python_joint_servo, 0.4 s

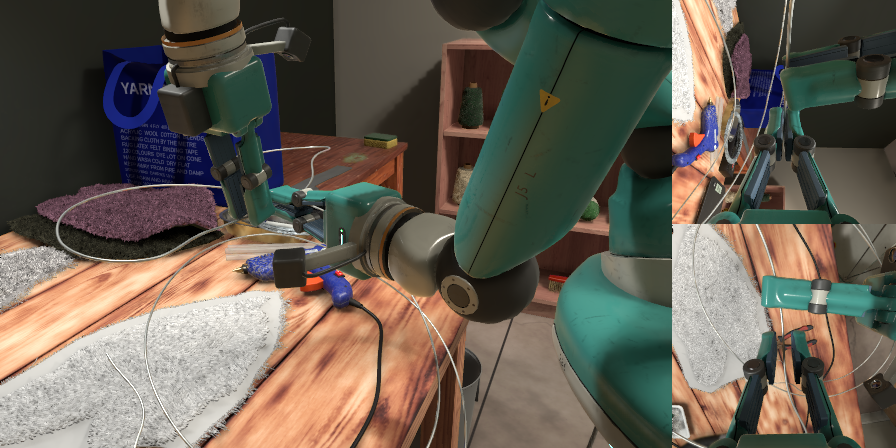R joints -26 59 40 -25 103 159, 559 -42 273, -14 -20 -97, -74 67 -3, 14. L joints -15 43 129 -34 -67 -100, 528 -81 259, 65 -76 -1, -1 -2 100, 1. Torso joints 523. Camera 504 452 446, -5 -93 -37, -100 6 -2
right.servo_j([-0.462, 1.027, 0.693, -0.428, 1.797, 2.779])
right.gripper.move(0.014)
left.servo_j([-0.269, 0.742, 2.254, -0.594, -1.178, -1.742])
left.gripper.move(0.001)
torso.move(0.523)

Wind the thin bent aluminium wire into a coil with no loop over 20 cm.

right.servo_j([-0.466, 1.071, 0.535, -0.440, 1.903, 2.733])
right.gripper.move(0.044)
left.gripper.move(0.000)
